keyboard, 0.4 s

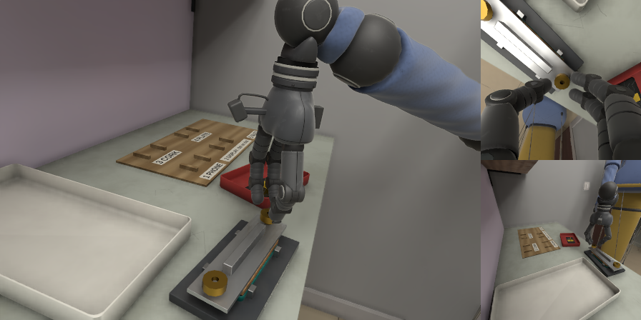R 76 235 411, -1 100 0, -21 0 98, 29, tips 0 -26 176, 15 25 178, -15 25 178. Base. Camera 318, 4 39 92, 99 -11 0

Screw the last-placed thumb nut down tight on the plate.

> d2 r1 s1 q18 x10 thumb 0 5 0 index 0 -5 0 middle 0 -6 0
